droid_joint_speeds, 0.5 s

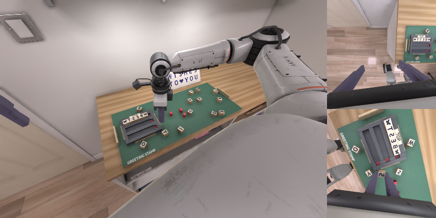R joints 100 53 -105 115 -87 82 8, 408 -229 78, -1 -1 -100, 80 -60 0, 25. L joints 123 41 -98 95 -64 102 -125, 441 199 297, 0 0 -100, 0 -100 0, 128. Torso joints 326. Base. Camera 135 -46 494, 55 -39 -74, -58 -82 0

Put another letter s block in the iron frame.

[-0.10, -0.87, 0.10, -0.66, 0.10, -0.02, -0.60, 0.83, 0.00, 0.00, 0.00, 0.00, 0.00, 0.00, 0.00, 0.00, 0.002, 0.000, 0.000, 0.000]
